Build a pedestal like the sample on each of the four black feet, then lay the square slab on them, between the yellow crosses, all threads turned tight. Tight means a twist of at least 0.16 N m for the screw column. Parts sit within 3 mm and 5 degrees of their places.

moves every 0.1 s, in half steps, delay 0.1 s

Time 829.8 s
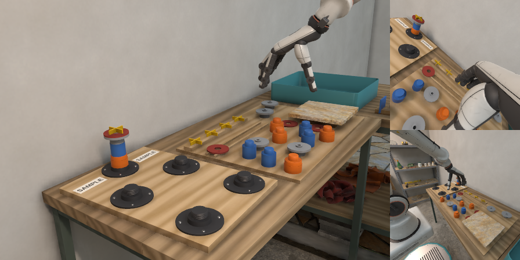C520 R574578559501600500413501549136t521485675i530648677m506649678r482650673l460647646e693471514

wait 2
Ri501500500m501500500r500485502l500497502
Ri503500500m502500500r501441491l502469509
Rm503500500r502416458l509424494
Ri503501500r503428424l511413455
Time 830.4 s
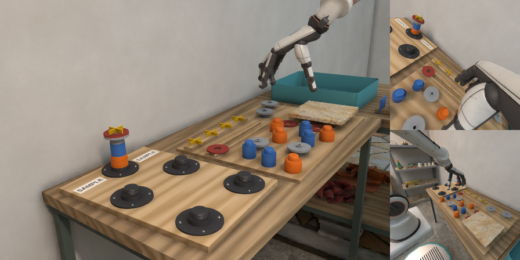C520 R574578559501600500413501549136t521485675i532648677m508649678r483590662l463610655e693471514

Rr501466433l506444432
Rr501494464l502483451
Rl501501480
Rr501500497l500502494
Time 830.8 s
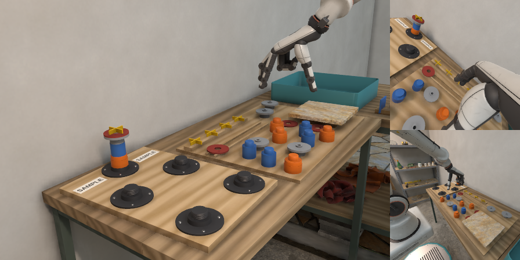C520 R574578559501600500413501549136t521484675i534648677m509649678r485557595l469554590e693471514

Rr501500498l501502495 B500504500
B502513500
R499500498l501500498 B503526500
R498500496 B505539500
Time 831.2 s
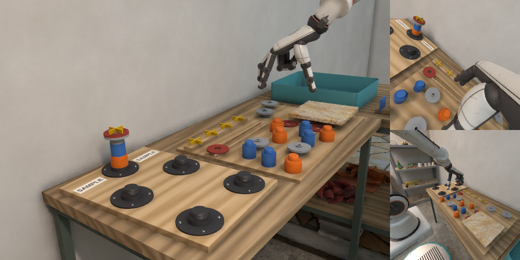C520 R571578555501600500413501549136t521484675i534648677m509649678r486557593l470556585e690471509

B506549500
B507556500
B507560499
B508561499
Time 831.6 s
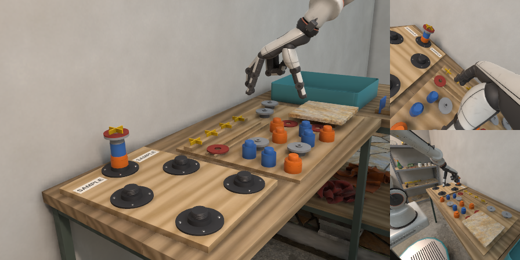C520 R557578535501600500413501549136t521484675i534648677m509649678r486557593l470555585e676471490

B507560500
B506555500
B506548500
B505539500
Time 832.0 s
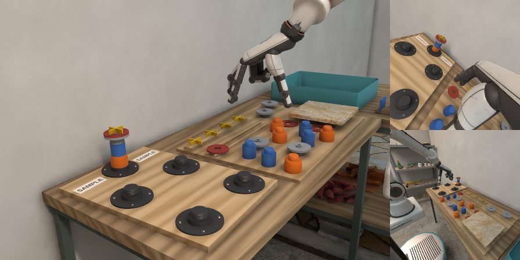C520 R542578515501600500413501549136t521484675i534648677m509649678r486557593l470555585e661471470

B503527500
B502514500
hold
hold
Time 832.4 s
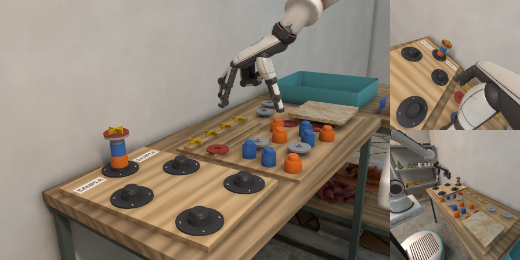C520 R537578509501600501413501549136t521484675i534648677m509649678r486557593l470555585e656471464

hold
hold
hold
hold
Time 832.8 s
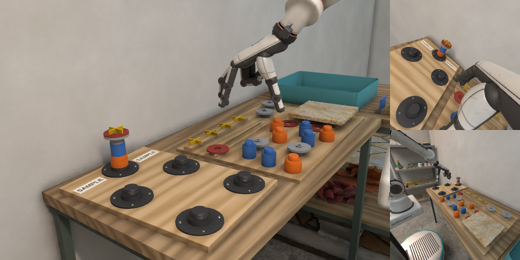C520 R537578509501600500413501549136t521484675i534648677m509649678r486557593l470555585e657471464

hold
R510488515t500503501i500497501m500497500
R519480533499498503500t500508502i500491501m500492500
R530490556499494503500t500511501i500488500m500488500
R539512574500492500500t500511501i500490500m500488500
